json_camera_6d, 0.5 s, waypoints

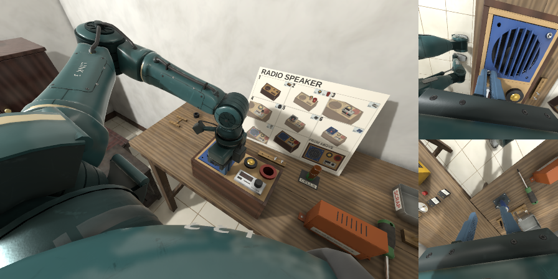R 531 253 109, 0 70 71, -52 -61 60, 49. L 49 88 483, 1 71 71, 63 -55 55, 8. Base. Head 37 45. Camera 1319, 0 -71 -71
{"right": {"position": [0.531, 0.253, 0.109], "rotation": [-0.853, 0.373, -0.365, -0.521, -0.608, 0.599], "gripper": 0.049}, "left": {"position": [0.049, 0.088, 0.483], "rotation": [-0.776, -0.442, 0.450, 0.631, -0.552, 0.545], "gripper": 0.008}, "base": [0.000, 0.000, 0.000], "head": [0.651, 0.786]}

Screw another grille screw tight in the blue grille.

{"right": {"position": [0.531, 0.253, 0.109], "rotation": [-0.853, 0.372, -0.365, -0.521, -0.608, 0.599], "gripper": 0.049}, "left": {"position": [0.043, 0.089, 0.482], "rotation": [0.300, -0.673, 0.676, 0.954, 0.208, -0.215], "gripper": 0.000}, "base": [0.000, 0.000, 0.000], "head": [0.650, 0.786]}
